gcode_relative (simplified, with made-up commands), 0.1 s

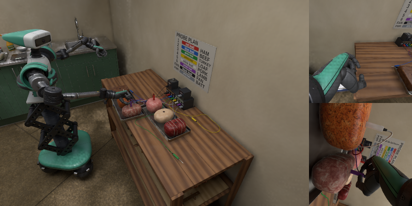R 632 -455 117, 56 -72 -41, 80 60 6, 1, tips 17 35 106, 19 56 108, 7 46 62, -10 43 56, -22 42 51. L 537 210 244, 17 -57 -81, -94 -33 3, 11, tips 18 -29 106, 17 -66 108, 6 -44 74, -10 -40 66, -22 -40 59. Base. Camera 392 -1566 905, 29 77 -57, 93 -36 0

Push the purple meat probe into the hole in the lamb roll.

T1 G91 G1 X-1.0 Y0.3 Z0.1 A0.0 B0.0 C0.0 S0.0
T1 M100 (thumb) -1.9 -12.0 9.0
T1 M100 (index) -3.0 11.0 10.0
T2 G91 G1 X0.3 Y-1.1 Z-1.2 A0.0 B0.0 C-0.5 S11.3
